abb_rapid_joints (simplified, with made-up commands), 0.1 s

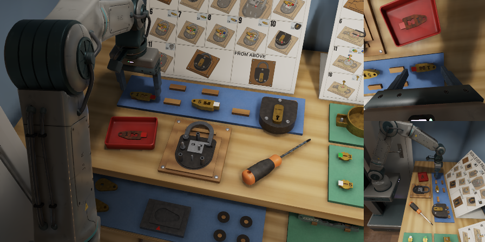R joints -10 25 -4 95 2 60 7, 569 67 898, 0 0 -100, 3 100 0, 86. Torso joints 383. Camera -93 -257 1584, 63 21 -75, 25 -97 -6
MoveAbsJ [-10.2,24.5,-3.7,95.4,2.1,60.4,7.5], v10, fine, tool0;
g_MoveTo 85.6;
Set_torso [382.8];

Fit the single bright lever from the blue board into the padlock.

MoveAbsJ [-10.4,25.1,-3.8,96.0,1.5,59.2,7.6], v30, fine, tool0;
